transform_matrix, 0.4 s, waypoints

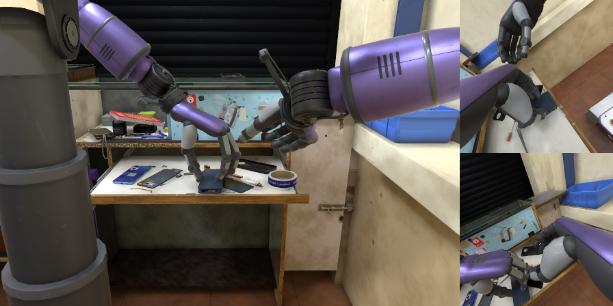R 502 -366 186, 58 58 -58, 71 -71 0, 78, tips 26 30 218, 37 134 219, 7 134 219, -22 135 213, -48 139 191. L 534 -223 45, -10 -8 -99, 12 99 -9, 43, tips 27 -48 217, 37 -110 217, 6 -124 221, -22 -113 213, -48 -117 191. Camera -452 -272 434, 95 -1 -31, -1 -100 0
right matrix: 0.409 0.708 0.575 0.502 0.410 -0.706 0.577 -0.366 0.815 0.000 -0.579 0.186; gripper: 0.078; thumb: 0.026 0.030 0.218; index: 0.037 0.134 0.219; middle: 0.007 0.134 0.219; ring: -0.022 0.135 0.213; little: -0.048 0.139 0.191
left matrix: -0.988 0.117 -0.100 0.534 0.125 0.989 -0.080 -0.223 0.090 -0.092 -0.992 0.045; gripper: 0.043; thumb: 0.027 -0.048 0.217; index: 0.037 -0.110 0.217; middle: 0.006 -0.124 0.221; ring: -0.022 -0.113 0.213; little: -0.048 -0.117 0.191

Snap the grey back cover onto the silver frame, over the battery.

right matrix: 0.408 0.709 0.576 0.502 0.410 -0.706 0.578 -0.366 0.816 0.000 -0.579 0.186; little: -0.048 0.138 0.191
left matrix: -0.988 0.117 -0.103 0.532 0.125 0.989 -0.083 -0.222 0.092 -0.095 -0.991 0.038; gripper: 0.029; thumb: 0.028 -0.060 0.214; middle: 0.007 -0.114 0.218
